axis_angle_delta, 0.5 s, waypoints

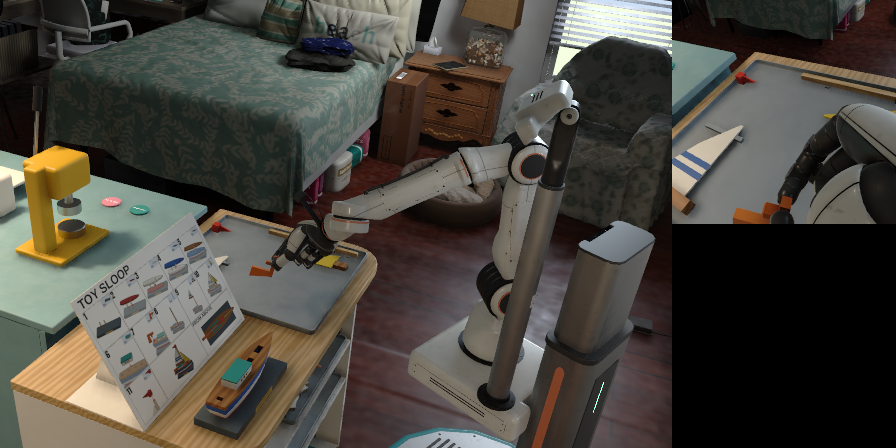R 505 375 118, 38 55 -74, 64 -74 -23, 0, tips 24 51 154, 26 79 157, 9 64 89, -14 61 79, -31 59 72. Base. Camera -617 1375 1070, 59 -65 -48, -70 -71 9

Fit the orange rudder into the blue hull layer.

position: -2.3 0.4 1.6; rotation: 0.31 0.50 -0.81 21.7; thumb: 0.0 0.4 -0.2; index: 0.0 -0.5 -0.2; middle: 0.0 0.0 0.0; ring: 0.0 0.0 0.0; little: 0.1 0.0 0.0
